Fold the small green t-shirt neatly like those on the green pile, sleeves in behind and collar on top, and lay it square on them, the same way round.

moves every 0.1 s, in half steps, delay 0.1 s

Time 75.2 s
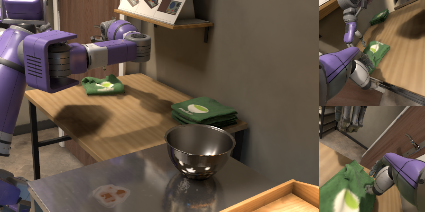C522 R443631706507600505455498589033t515524624i521571625m504572625r488570622e488587617 L393626708505600497402506517035t515478625i521427625m504428625r487428622e300593688

R493510471497506505500t501513497i500492498m500495499 L534516515493528489500t501490498i500505499m500503499
R493510469497506505500t499500500i500499500m499500500 L536518513493530487500t500498500i500501500m500501500
R493510469497506503500t500505499i500497499m500498499 L536516513493530487500t500501500
R491508467498506502500t499495502i500502501m500499501 L536516515495530487500i500499501
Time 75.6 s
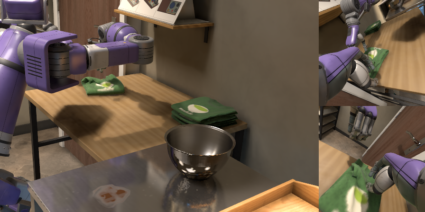C522 R441633699505600504460499591019t516532623i521564624m504567625r488567622e491588613 L400629710513599491408515536025t516471624i521432625m504432625r487430622e309597693

R493510467498506502500t500503500i500498500m500498500 L536516515495528487500m500499500
R493510467497506503500t500496501i500502501m500500501 L536518515493528487500
R493510469497506505500e509498484 L534516513493528489500
R492508473499504504500 L532514513495526489500
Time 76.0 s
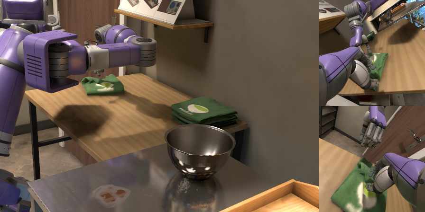C522 R440635692503600502464499593020t515530624i521565625m504566625r488567622e493589609 L408633713520596482420526554030t515475624i521430626m504431625r487430622e321603698

R492508475498504502500 L531514511495524489500
R494508475498504502500 L529514510496522491500
R495506479498504502500 L525512511496520493500
R496504482498504502500 L520508508499516494500
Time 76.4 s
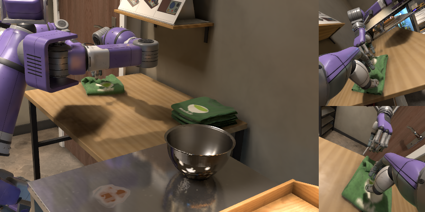C522 R438637686501600501467499594024t515527624i521566625m504566625r488567622e495589606 L415636715523594474434535567030t515475624i521431626m504431625r487430622e334606700

R496502491 L511504504499508496500
hold
L500500500500500500500
R500500500 L500500500
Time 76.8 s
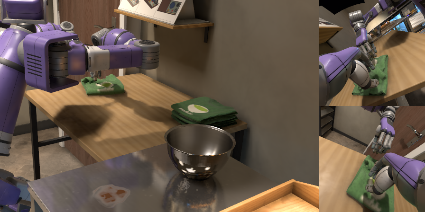C522 R437638684500600501469499595024t515527624i521566625m504566625r488567622e496590605 L417637716524593471440538571030t515475624i521431626m504431625r487430622e341607701

hold
L500502500
R500506500 L501512496
R500512500 L505524493
R500518500 L506526490
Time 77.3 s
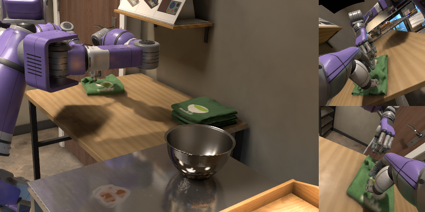C522 R437638684500600500469500595024t515527624i521566625m504566625r488567622e496590605 L418638716524593472440537571030t515475624i521431626m504431625r487430622e341607701

R500520500 L506526490e498506498
R500524500 L506524490
R500524500 L504520491
R500524500 L506520490
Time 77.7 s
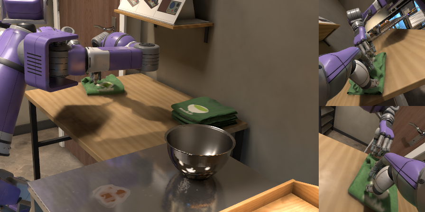C522 R437642684500600500469500595024t515527624i521566625m504566625r488567622e496592605 L419643714524593472440537571030t515475624i521431626m504431625r487430622e341609700

R500524500 L507518492
R500524500 L508516490
R500522500 L508514490
R500518500 L506514490
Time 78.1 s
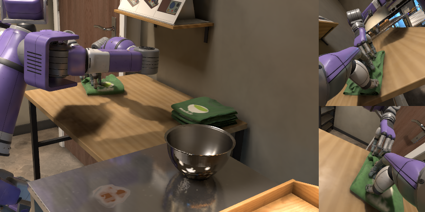C522 R437647684500600500469500595024t515527624i521566625m504566625r488567622e495595605 L420647712524593471440537571030t515475624i521431626m504431625r487430622e341611700

R500516500 L506512490
hold
L502502498
hold
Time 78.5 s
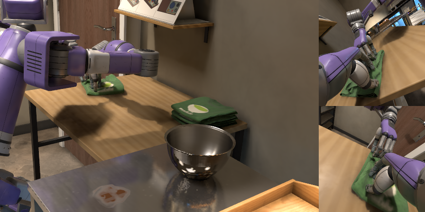C522 R437650684500600500469500595024t515527624i521566625m504566625r488567622e495597605 L421649710524593472440537571030t515475624i521431626m504431625r487430622e341612699

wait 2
L502502500t500496500i500505500m500504500r500504500
L505502497t500495500i500506500m500505500r500505500
L505502495i500506500m500505500r500505500
L505502495t500496500i500506500m500505500r500505500
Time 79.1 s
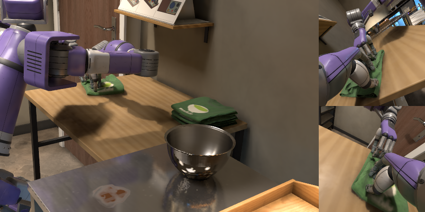C522 R437650684500600500469500595024t515527624i521566625m504566625r488567622e495597605 L422650710524593472440537571024t515473624i521434626m504434625r487433622e341613699

L505504495t500496500i500506500m500505500r500505500
Rm500500499 L505504495i500506500m500505500r500505500
L505502495t500496500i500506500m500505500r500505500
L505502495t500496500i500506500m500505500r500505500
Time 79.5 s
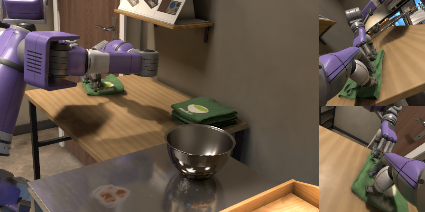C522 R437650684500600500469500595024t515527624i521566625m504566625r488567622e495597605 L423650709524593472440537571013t515468624i521441626m504440625r487439622e341613699

Lt500496500i500507499m500505500r500505500
Rm500500501 Lt500496500i500507499m500505500r500505500
Lt500495500i500506499m500505500r500505500
Lt500495500i500505499m500505500r500506500
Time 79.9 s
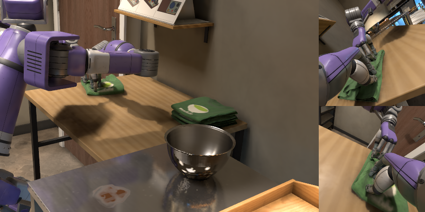C522 R437650684500600500469500595024t515527624i521566625m504566625r488567622e495597605 L424650708524593472440537571002t515464624i521449625m504446625r487445622e341613699

Lt500495500m500505500r500506500
Lt500494500m500505500
Lt500493499
Lt500492499
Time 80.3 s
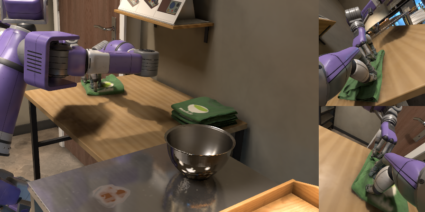C522 R437650684500600500469500595024t515527624i521566625m504566625r488567622e495597605 L424650708524593472440537571000t515461625i521451625m504451626r487452622e341613699

Lt501494498m500502499
Rm499500500 Lt501489496i499507498m500503498
L500500500t502484493i499510496m501505497
R500502500 L500494500t502483493i499511495
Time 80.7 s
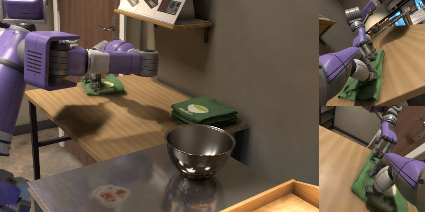C522 R437650684500600500469500595024t515527624i521566625m504566625r488567622e495597605 L424650708524593472440537571000t515458625i521450626m504453625r487453622e341613699

R500504500 L498488502t502484494i498511496
Re500494502 L497488505
Rm501500500 L497490507
L498492509
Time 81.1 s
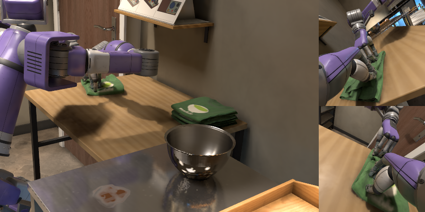C522 R437651684500600501469499595024t515527624i521566625m503566625r488567622e495597605 L423648709524593472440537571000t515457624i521450626m505453625r487453622e341613699

L498494511
L499496513
Rm500501500 L497496515
L496498517
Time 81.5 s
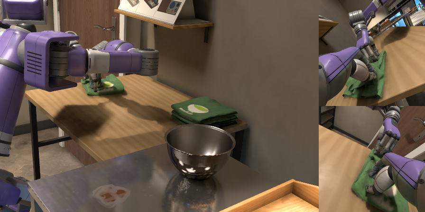C522 R437651684500600501469499595024t515527624i521566625m504566625r488567622e495596605 L423647711524593471440537571000t515457624i521450626m505453625r487453622e342612699

L496500517
Rt499500501 L496500511t501499500i500501500m499497500r500497500e505490503
L499500504t500500499i501500500m499496500
Li501500500
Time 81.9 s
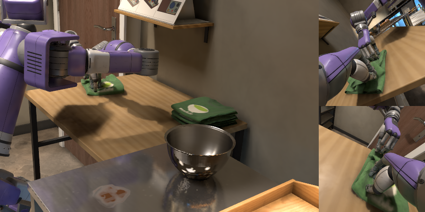C522 R437651684500600500469500595025t515527625i521566625m504567625r488567622e495596605 L422647714524593471440537571000t515458625i521449626m504452625r487451622e344611700

Lt500498499m500499500
Rm500500501 Lt501495499i500501499
L500498500500498500500r500499500
Rt500500499 L496488501500486500500t501500499i500493501m500496500r500494500
Ri499500500 L492478500500474500500t501510500i501486501m500487501r500488500
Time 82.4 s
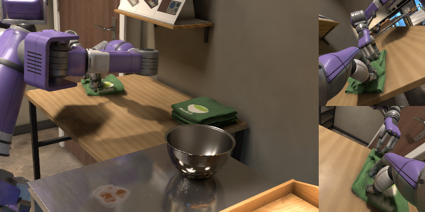C522 R437651684500600500469500595024t515527625i521566625m504566626r488567622e495596605 L422647714524593472440537570000t514459625i521450625m504450625r487450622e343610700

L489478498500470500500t501516499i500481500m500483500r501487500
L491482496500470500500t500515500i500489499
Ri501500500 L492488493500468498500t500509500i500491499r500492500
Ri501500500m500501500 L490494490499464496500i500496500
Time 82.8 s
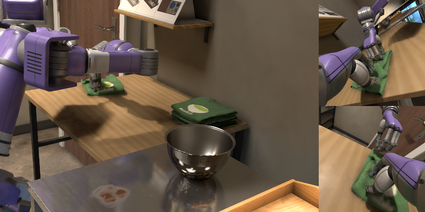C522 R437651684500600501469499595024t515528624i520566625m504566626r488567622e495596605 L420642714529593477427537557023t515472624i522435626m504434625r488437622e332610699

Rt500499500 L489496488499462496500i499498500m500499500
L491496486499464496500e434486480
L490496484499464496500t500499500
L490498482499464496500
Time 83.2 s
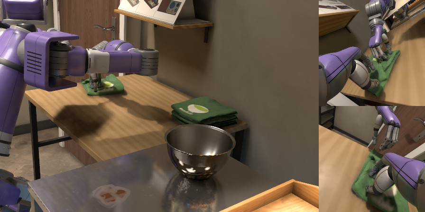C522 R437651684500600501469499595025t515527624i521566625m504566625r488567622e495596605 L419641711536592486415539535029t515475624i521432626m504432625r487432622e317608695

L489500480499464496500
L492498481499464496500
L494498483499462496500
Rt501500501 L497498484499464496500
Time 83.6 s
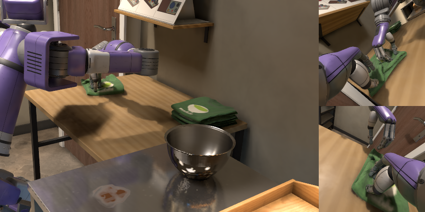C522 R437651684500600500469499595025t515527624i521566625m504566625r488567622e495596605 L417641708541591496409541511028t515475624i521432626m504432625r487432622e306604690

L498500484499464496500
L501500485497466497500
Rm500500499 L503500487500468498500
L504502491502468498500
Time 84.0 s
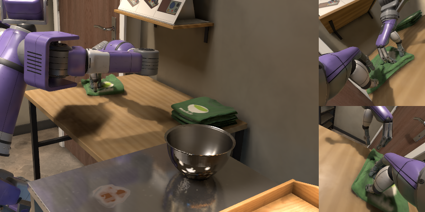C522 R437651684500600500469499595024t515527625i521566625m504566625r488567622e495596605 L416641705543590506411543487028t515474624i521432626m504432625r487432622e301601688

L507504492502468498500
Rt500500499 L507504494502468498500
Ri499500500m500501501 L508506492502468498500
L507508492502468498500
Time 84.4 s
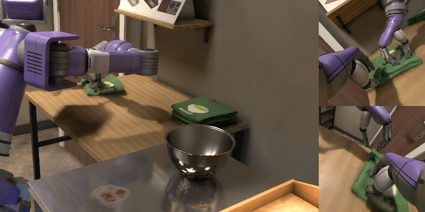C522 R437651684500600500469500595024t515527625i521566625m504566624r488567622e495596605 L418641703541590517417544467028t515474624i521432626m504432625r487432622e302607687

L507510492502468498500
L507510492502468498500
L505510495502470500500
Ri501500500 L505514495500472500500
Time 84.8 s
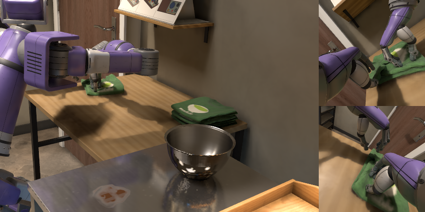C522 R437651684500600500469500595024t515527624i520566625m504567625r488567622e495596605 L419643702538589527428546449028t515474624i521432626m504432625r487432622e307616687

L504518499500482500500
Rt499500501m500500501 L505522503
L508524507
L510520506500500500500
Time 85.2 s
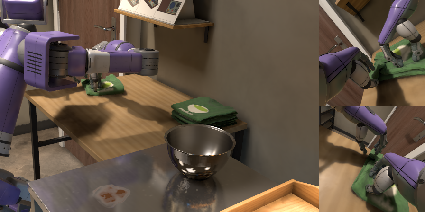C522 R437651684500600500469500595024t515527624i521566625m504567625r488567622e495596605 L419646702534588532436547439028t515474624i521432626m504432625r487432622e313623687

L508512507
L508504507
L508500508
Rt500500499 L508500508
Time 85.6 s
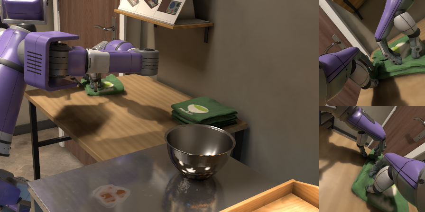C522 R437651684500600501469499595024t515527625i521566625m504566626r488567622e495596605 L421649703534588532436547439028t515474624i521432626m504432625r487432622e314624687

L510500508
Rt500499499i500499500 L510500510
L510500510
Rm500500499 L510500510
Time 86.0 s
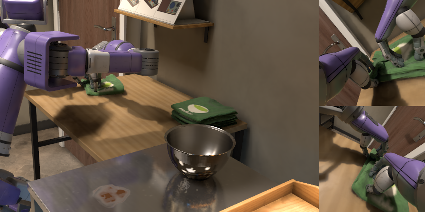C522 R437651684500600501469500595024t515527624i521566625m504566626r488567622e495596605 L423649705534588532436547439028t515474624i521432626m504432625r487432622e316625688

L511500512
Ri500501500 L511498512
Rt500500501 L508498507
Rt501503500i500498499r500495500
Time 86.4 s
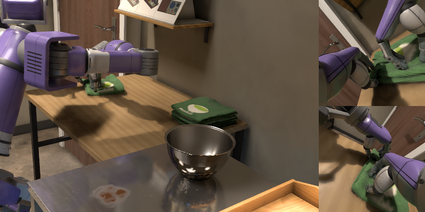C522 R437651684500600500469500595024t515527624i521566625m504566625r488567622e495596605 L426649708534588532436547439028t515475624i521432626m504432625r487432622e318625688

Rt501509499i500494499m500498500r500494500
Rt501514496i500491498m500496499r500494500
Rt501510498i500494499
Rt500503499m500498500r500497500
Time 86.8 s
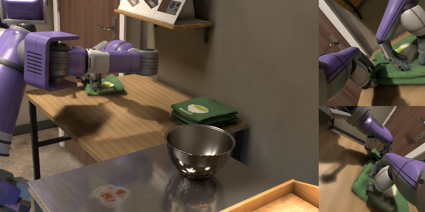C522 R437651684500600500469500595014t516534623i521561624m504565624r488562622e495596605 L426649708534588532436547439028t515475624i521432626m504432625r487432622e318625688

Rt500497501i500500501
Rt500495502i500501501r500497500
hold
Rm500499500r500498500 Lt501500500
Rr500498500
Rt499498500
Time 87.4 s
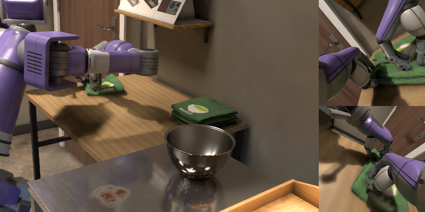C522 R437651684500600500469500595012t516534624i521559625m504562624r488557622e495596605 L426649708534588532436547439028t515475624i521432626m504432625r487432622e318625688

hold
Rm500499501 Lt500501500
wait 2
L500498500t500497500i500504500m500503500r500504500
L498494498t500495500i500506500m500505500r500505500
Rt500499501 L497496497i500506500m500505500r500505500
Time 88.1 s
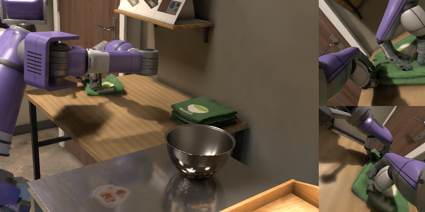C522 R437651684500600500469499595013t515532624i521559625m504561625r488556622e495596605 L426649708534588532436547439026t515474624i521434626m504433625r487433622e318625688

L497500497t499496500i500506500m500505500r500506500
L497502497t500496500i500506500m500505500r500505500
Rr500499500 L497502497t500496500i500506500m500505500r500506500
L497502497t500496500i500507500m500505500r500506500
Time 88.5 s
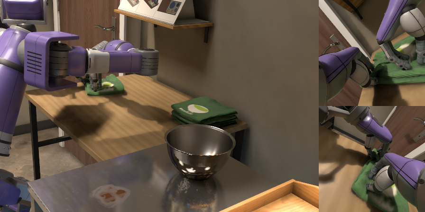C522 R437651684500600501469499595014t515532624i521559625m504561625r488556622e495596605 L425649707534588532436547439015t515470624i521440626m504439625r487439622e318625688

Rm500499500 Lt500495500i500507500m500505500r500506500
L496500499t500495500i500507499m500505500r500506500
L495500497t500495500i500508498m500505500r500506500
Rt500501500i500500501 Lt500495500m500505500r500506500
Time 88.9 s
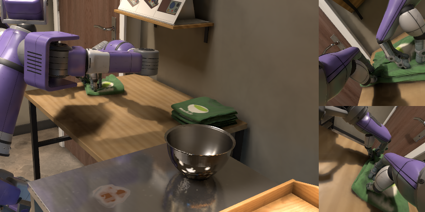C522 R437651684500600500469500595013t515532624i521559625m504561625r488555622e495596605 L424649707534588532436547439003t515465625i521448626m504445626r487447622e317625688

L500502500t500493500m500506500r500505500
Rr500499500 Lt500494499m500506499
Ri500499500m500499500 Lt501492497i500506498m500503498
Rt500501500r500498500 Lt501485495i499509496m501505497
